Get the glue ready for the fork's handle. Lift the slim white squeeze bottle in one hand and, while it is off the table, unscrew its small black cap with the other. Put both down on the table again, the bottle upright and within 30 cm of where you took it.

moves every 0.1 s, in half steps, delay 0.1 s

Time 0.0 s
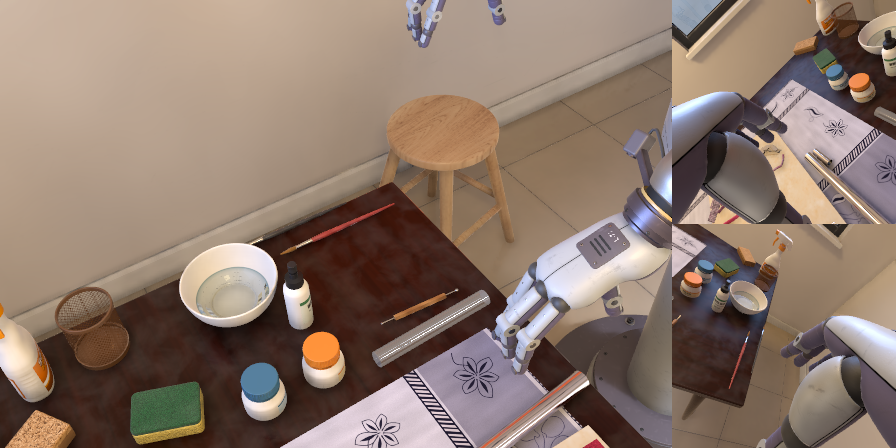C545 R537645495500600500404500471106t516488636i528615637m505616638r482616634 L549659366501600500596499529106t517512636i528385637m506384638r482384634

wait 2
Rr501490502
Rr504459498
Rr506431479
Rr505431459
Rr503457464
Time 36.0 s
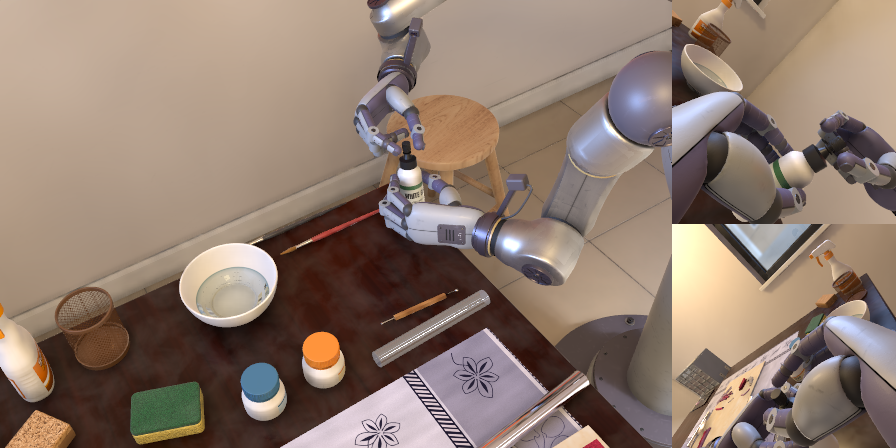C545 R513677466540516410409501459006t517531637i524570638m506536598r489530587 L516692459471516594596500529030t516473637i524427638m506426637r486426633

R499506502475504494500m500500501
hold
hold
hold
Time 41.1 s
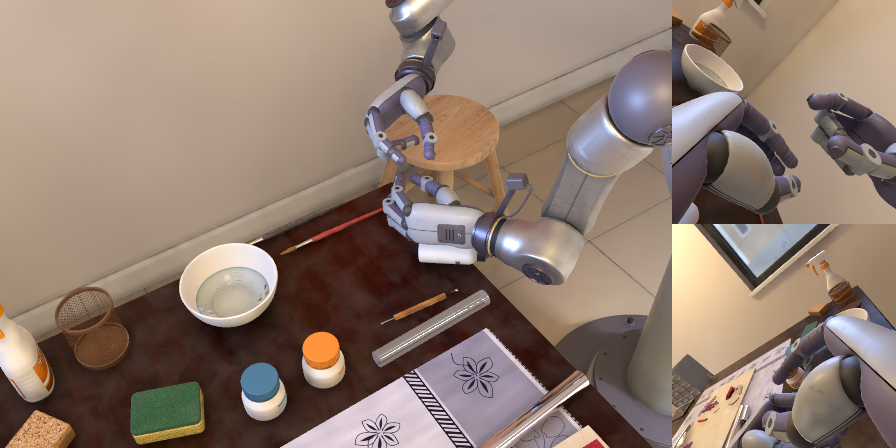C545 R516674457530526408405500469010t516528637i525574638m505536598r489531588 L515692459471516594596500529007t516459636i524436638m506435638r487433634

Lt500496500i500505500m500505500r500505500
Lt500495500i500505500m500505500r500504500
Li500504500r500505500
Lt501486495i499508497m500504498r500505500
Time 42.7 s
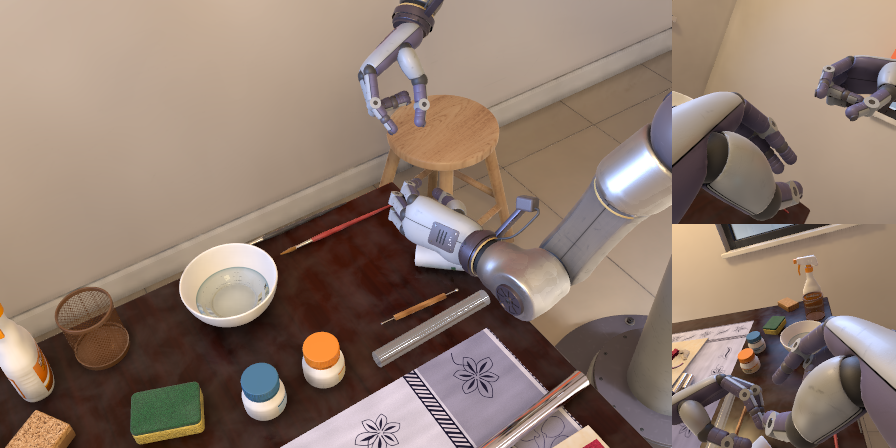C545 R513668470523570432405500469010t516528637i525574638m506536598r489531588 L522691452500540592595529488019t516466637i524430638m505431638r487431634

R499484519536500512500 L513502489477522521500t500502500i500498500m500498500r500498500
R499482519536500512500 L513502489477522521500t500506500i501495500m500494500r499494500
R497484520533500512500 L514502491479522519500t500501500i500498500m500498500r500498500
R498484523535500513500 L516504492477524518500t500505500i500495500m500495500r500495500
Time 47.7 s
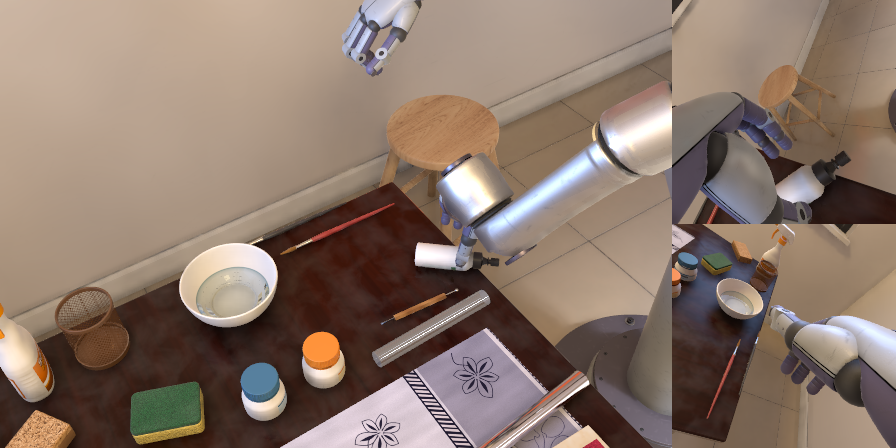C545 R511657490500600500405500469000t570605588i526581622m506583630r486579624 L535709443489599503480500402059t516486637i526411638m505410638r485410634

Rt496502499i499493497m500493497r501493497 L488534499498500499500
Rt494503499m500491496 L493532500
Rt494503499i499492496m500491496r501492496 L497526500
Rt495502499i499492496m500491495r501493496 L498518499
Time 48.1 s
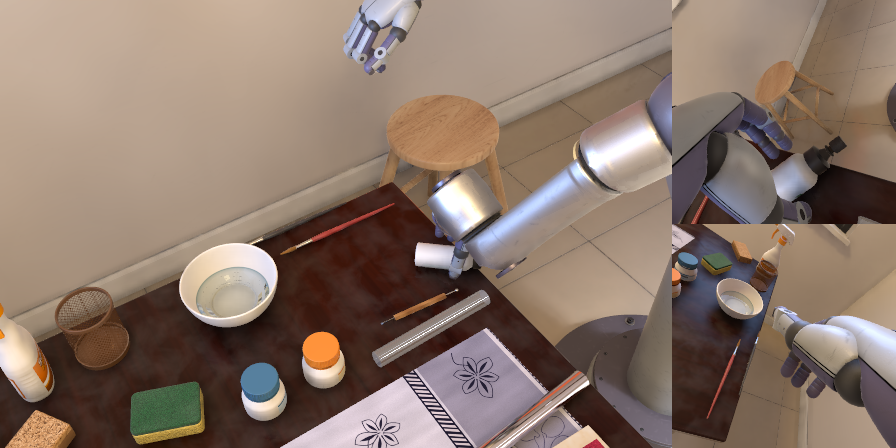C545 R511657490500600500405500469000t566607587i525575620m505577627r486573621 L533716443489599502480500402059t516486637i526411638m505411638r485410634

Rt496502499 L500510500
Rt497501499i500495497m500494496r500495497
Rt497501500i500495497m500495496r500496497
Ri500496497m500495497r500496497 Lt500499500i500501500m500502500r500501500
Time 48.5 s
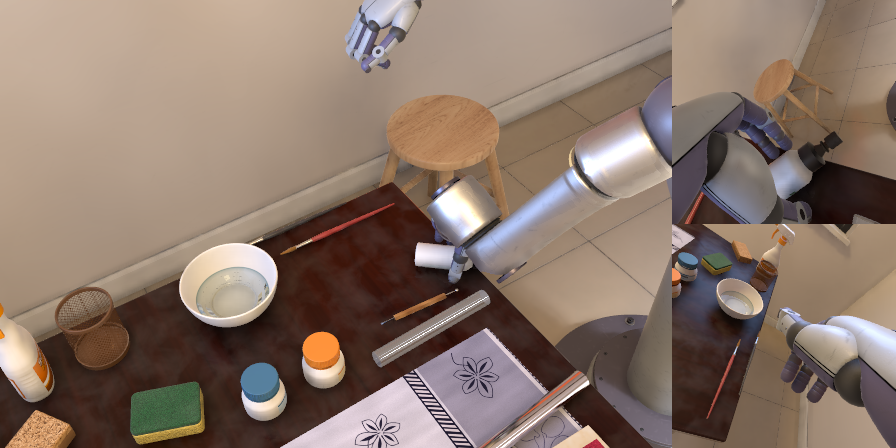C545 R511657490500600500405500469000t561610586i525567616m506568622r487565617 L533718443489599502480500402059t516486637i526411638m506411638r485410634

Rt509496502i500498500m500498500r500496499 L500500500t500495500i500505500m500505500r500505500
Lm500505500
Rt509496501 Lt500495500i499506500m500506500r500505500
Lt500496500i499506500m500506500r500505500
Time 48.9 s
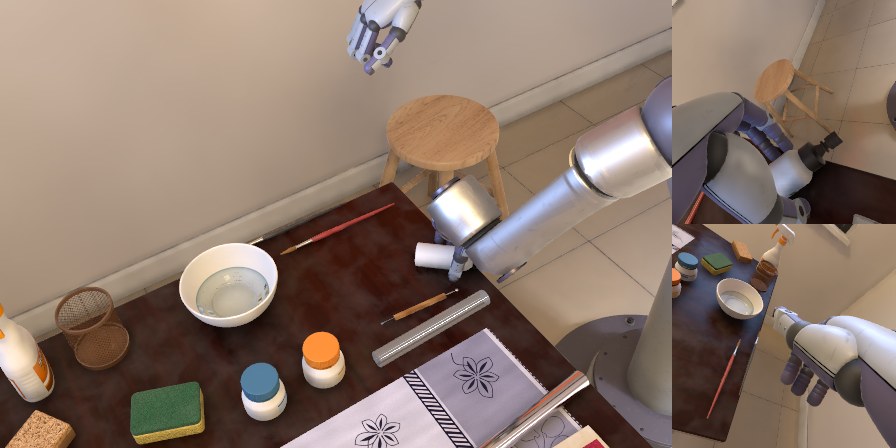C545 R511657490500600500405500469000t568606587i524564615m506565621r487561615 L533718443489599502480500402050t516482637i525416638m506415638r485415634

Rt502499500 Lt500496500i499506500m500506500r500505500
Lt500496500i499506500m500506500r500505500
Lt500496500i499506500m500506500r500505500
Lt500496500i499507500m500506500r500505500
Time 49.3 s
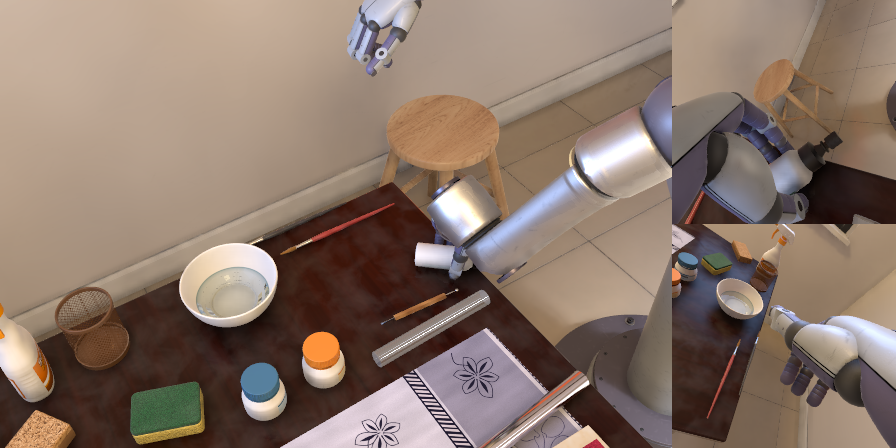C545 R511657490500600500405500469000t571605588i524564615m505565621r487561615 L533718443489599502480500402039t516478637i525423638m505423638r486421634

Lt500496500i499507500m500506500r500505500
Lt500498499i500503499m500501499r501506500
Lt501485497i499508497m500504498r501507500
Lt503472492i499514495m500507497
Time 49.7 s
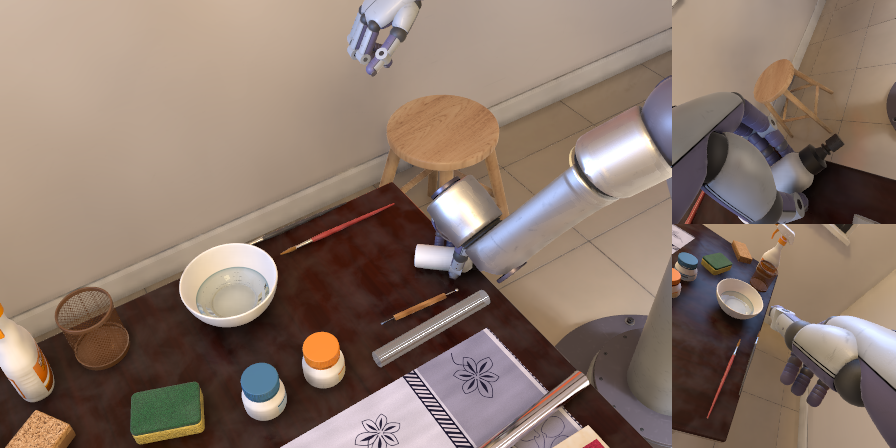C545 R511657490500600500405500469000t571605588i524564615m505565621r487561615 L533718443489599502480500402034t516477637i524428638m505426638r486427634

Lt503465489i499519494m500509497r500505498
Lr500506498
Lt502467489i498520493m500510496
hold
hold
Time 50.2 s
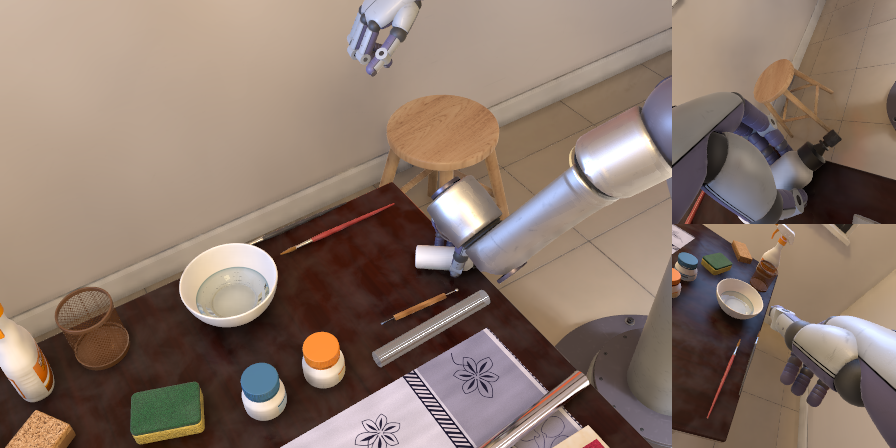C545 R511657490500600500405500469000t571605588i524564615m505565621r487561615 L533718443489599502480500402029t517474636i524428638m506428638r486428634

Ri499490492m500490491r501490491 L500484500
Ri499487489m500486488r501487488 L500468500500498503500
Ri499487488m500485487r501486487 L497464500506490499500
Ri499486486m500485484r501486485 L496466499513482492500
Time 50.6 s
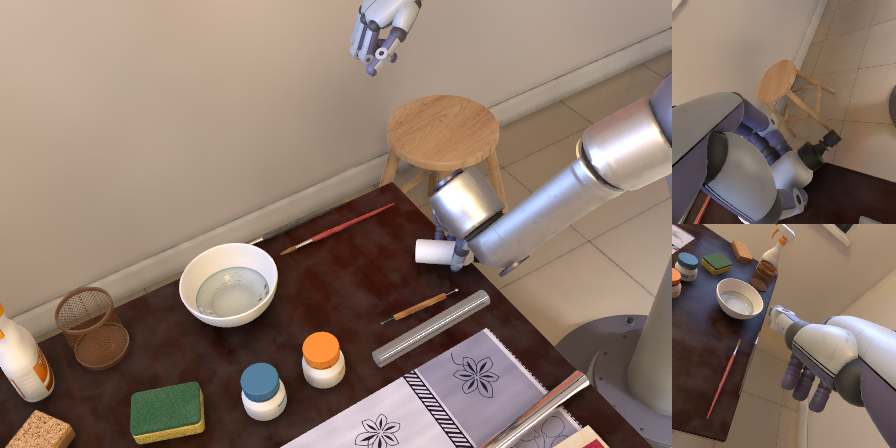C545 R511657490500600500405500469000t571605588i524554607m505554612r488550606 L533714443488599502482500402029t517474636i524428638m506428637r486428634

Ri499487484m500485483r501486483 L497470498517476487500
Ri500501500m500501500r500501500 L496470499519472484500
Rt499501500i500501500m500501500r500501500 L494472498521472485500
Rt497502500i500500499m500500499r500500499 L494476498521472485500
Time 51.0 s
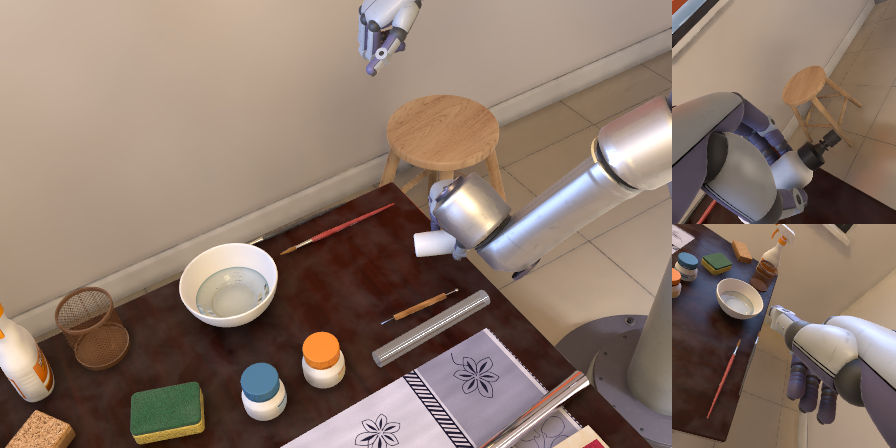C545 R511657490500600500405500469000t571605588i523544596m505543600r488540595 L532707444497599514501514401029t517474636i524428638m506428637r486428634

Rt495502499i500499498m500499497r500499498 L494478498520474483500
Ri500499497m500499496r500499497 L493480500520476483500
R501500496494502501500t496501499i500499496m500499496r500499497 L491482499522474484500t500467489
R501500488487502498500t495502499i500499496r500499497 L491482499522474484500
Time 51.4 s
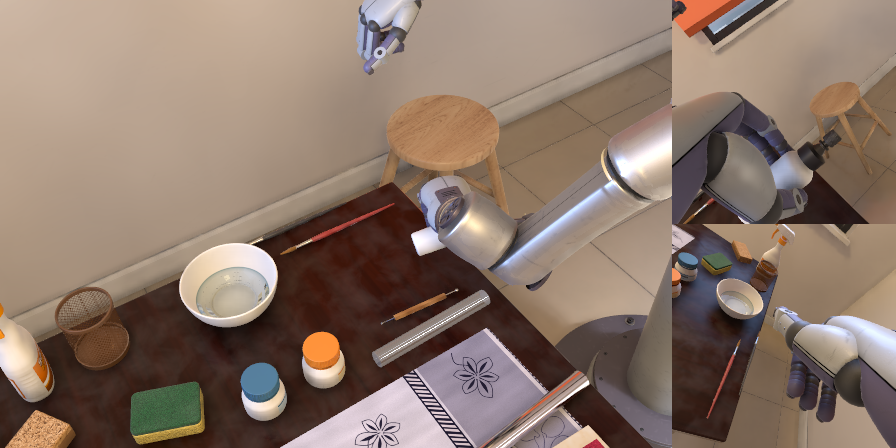C545 R511657490500600499405500470000t566607587i523544594m505543597r488540593 L531702444505595529524527407029t517474636i524428638m505428637r486428634

R501498481479502495500t495502499i500498495m500498494r500498495 L490484500521476485500
R502500477474504496500i500498495m500498494r500499495 L490486500522476484500
R503500475471504496500t497501500i500498495m500498494r500499495 L493488500523478482500
R504502474468504494500i500499495m500499494r500499495 L491488499523478482500
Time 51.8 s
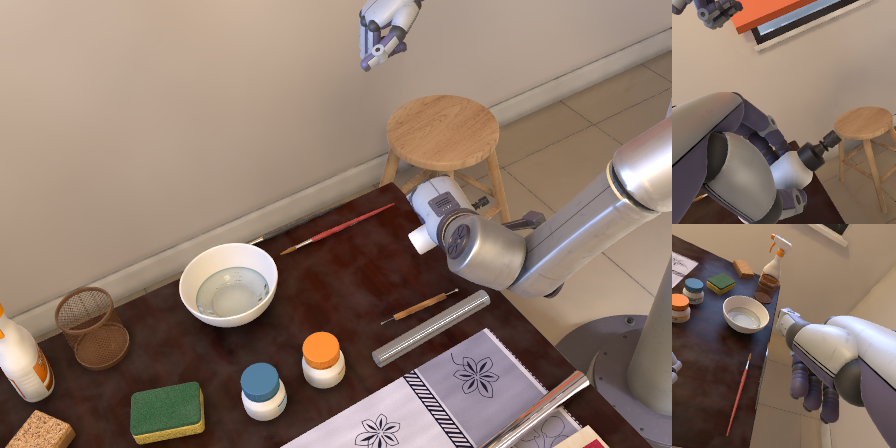C545 R512657485503598482404498472000t561609586i523542588m506541590r488538587 L529698445509588546544538419029t517474636i524428638m505428637r486428634

R503504475466504492500i500499495m500499494r500499495 L490492500523478482500
R503504475466506492500i500499495m500499494r500499495 L490492500523476482500
R502502474468506494500i500499495m500499494 L489494502521478481500
R503502475468504494500i500499495m500499494r500499495 L490494503521478481500
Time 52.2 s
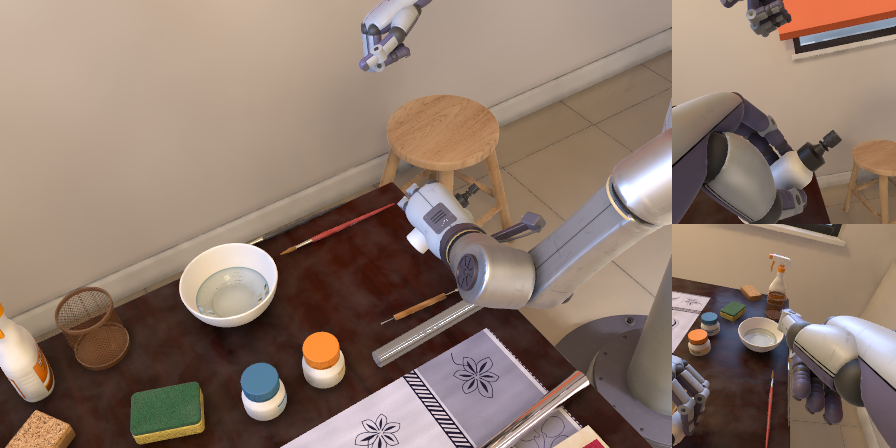C545 R512657478506591458403496477000t559610586i523539585m506538587r489536583 L527696445511577563563543436029t517474636i524428638m505428637r486428634

R503506475466504495500i500499495m500499494 L490496503523478482500
R504506474466504495500i500499495m500499494r500499495 L489496502523478482500
R503508472468504494500i500499495m500499494 L489498502523480482500
R502506474466504492500i500499495m500500494r500499495 L489498502524480480500
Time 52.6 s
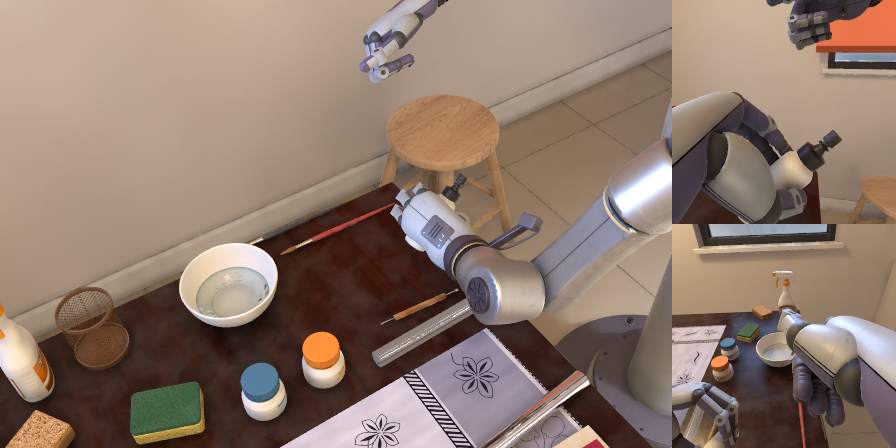C545 R513658472508577437402494481000t559610586i523537582m505535583r489534581 L524694446510563577578543455029t517474636i524428638m505428637r486428634

R504506471466504492500i500500495m500500494 L489500502524478480500
R504506471465506494500i500500495m500500494r500500495 L488502503523478482500
R504508471466504492500i500500495m500500494r500500495 L488504506521480481500
R502508470466504492500i500500495m500500494r500500495 L486504505521480481500
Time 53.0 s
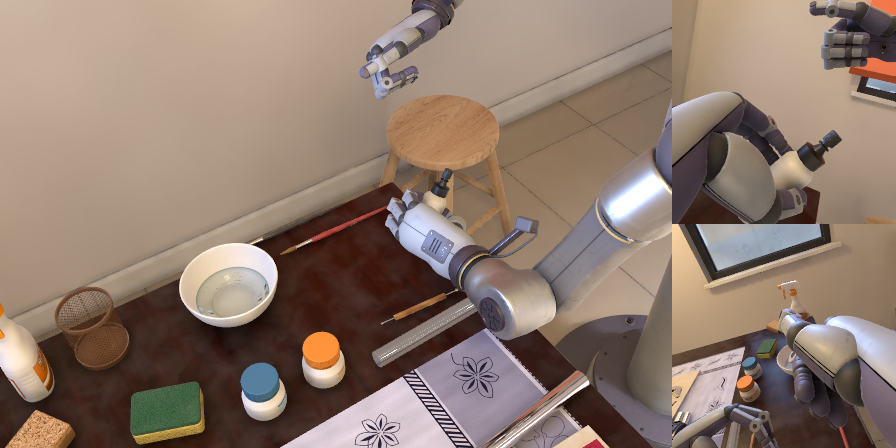C545 R514659465508559420401495486000t559610586i523535579m505533580r489533579 L522694447504547588590537476029t517474636i524428638m506428637r486428634

R503508465465504494500i500500495m500500494r500500495 L486504505524478480500m500509497r501507498
R505510466466504495500i500500495m500500494r500500495 L488506506523478482500
R503510465465504494500i500500495m500500494r500500495 L488508506521478481500
R503510462466506492500i500500495m500500494 L485508507521478481500
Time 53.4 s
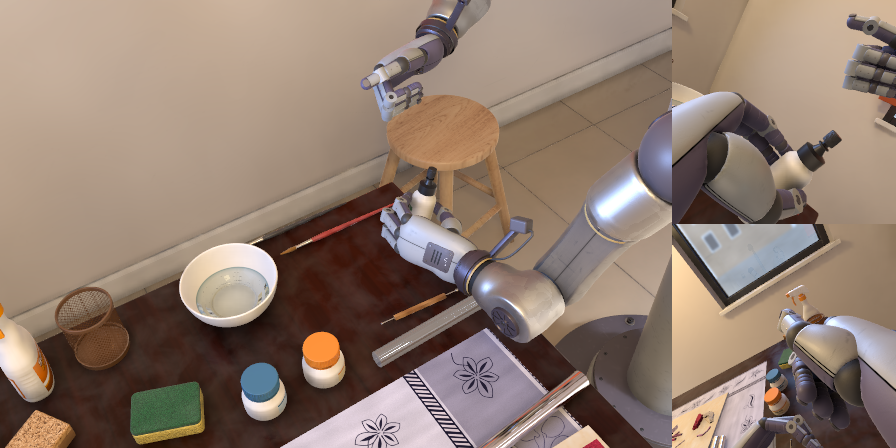C545 R515660457508537407401496490000t559610586i522533576m505531577r489531576 L518695449495531595597525497029t517474636i524428638m506428638r486428634

R503512458466506492500i500500495m500500494r500500495 L485508507521478481500
R501512454466504495500i500500495m500500494 L485510507521476481500
R502514450472504494500i500500495m500501494r500500495 L486512509520476483500
R503512448478504496500i500500495m500501494r500500495 L486512509516478485500
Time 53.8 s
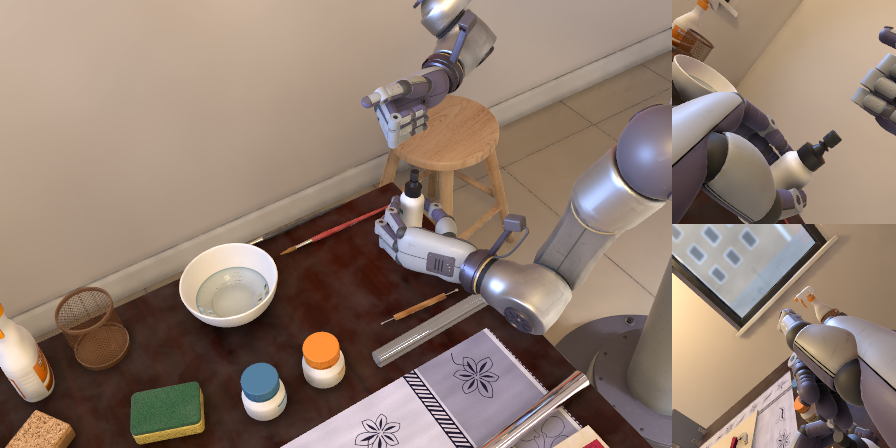C545 R515661447506513401400499494000t559610586i522532573m505529573r489530573 L514696450481517597598510517029t517474636i524428638m506428638r486428634

R503510455i500500495m500501494 L488508506513484489500
R502508467496500499500i500501495m500501494r500500495 L494506505509488491500
R501502481i500501495m500501494
Rm500501494r500500495 L499500502
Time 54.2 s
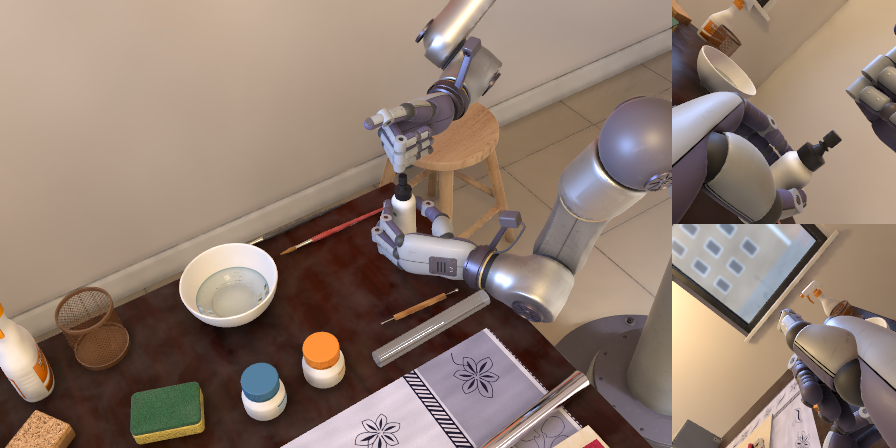C545 R516663438505505400400500495000t559610586i522530570m506528569r489528570 L512698451471510595596500529029t517474636i524428638m505428638r486428634

Rm500501494
Rm500501494r500501495
Ri500501496r500501496 L500500500
Rt510492506i499497513m500501503
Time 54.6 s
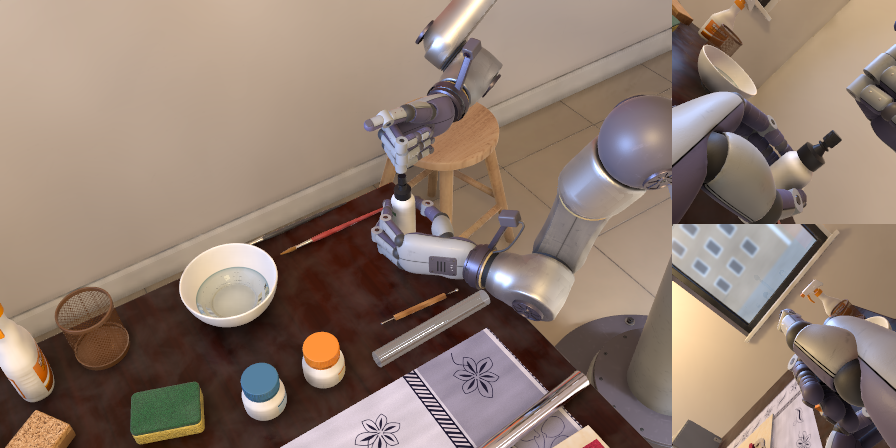C545 R516663438505505400400500495000t559610586i522530569m505526565r489527568 L512698451471511595596500529029t517474636i524428638m505428638r486428634

Rt520467523i500510549m500507533r500501501
Rt509431543i503553571m500541566r500501509
Rt469403545i506583554m500573566r500503514
Rt439408528i506569524m500575541r500502513
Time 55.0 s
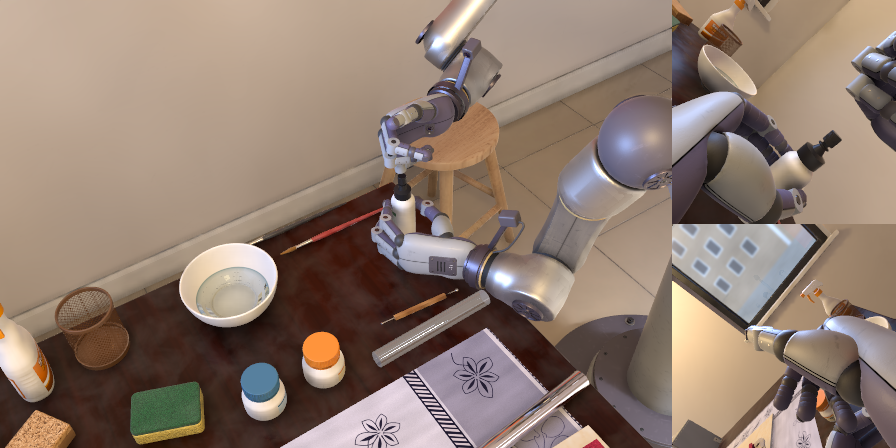C545 R516663438505505400400500495000t578565617i523554630m506544614r489527572 L512698451471511595596500529029t517474636i524428638m506428638r486428634

Rt446441509i504542500r500502510
Rt472479499i502516497m500522501r500502509
Rt493490497m500513499
Rt497495498 Lt500468489r501508497
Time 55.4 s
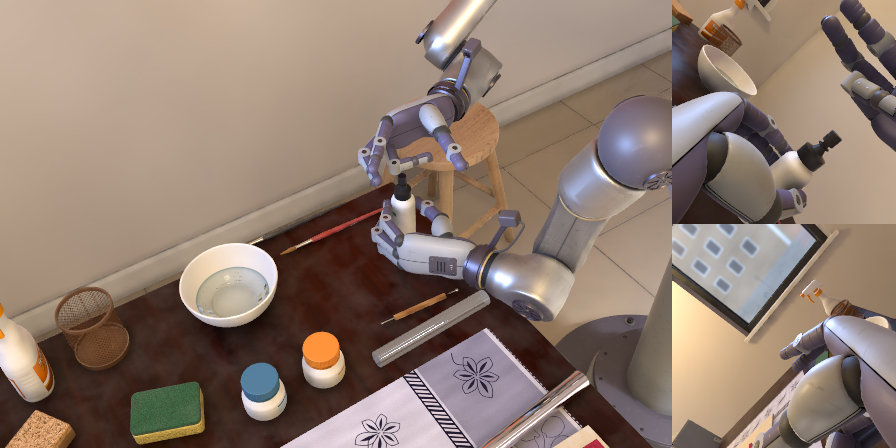C545 R516663438505505400400500495101t519493637i528613638m505609639r489530586 L512698451471511595596500529029t517474636i524428638m506428638r486428634

hold
Rt498505501i500498501m500498500
R499500504504500501500t499513501i499492500m500491499
R497498510512500501500t500516501i499489501m500489500
